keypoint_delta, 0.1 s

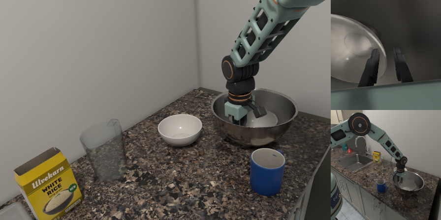R 183 472 651, 4 100 4, -75 5 -66, 25. Camera 520, -6 48 88, 99 12 0

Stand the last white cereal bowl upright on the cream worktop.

R500500500482502484519499517
